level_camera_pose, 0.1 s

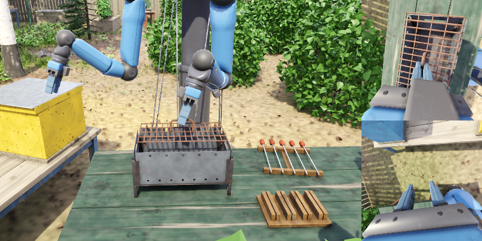R -546 410 1268, -32 92 -22, 5 25 97, 40. L 6 437 1008, -33 91 -26, -5 26 96, 8. Base. Camera 687, 0 40 92, 100 -1 0
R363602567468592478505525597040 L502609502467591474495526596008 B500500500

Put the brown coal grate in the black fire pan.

L502610502467591476495524597000
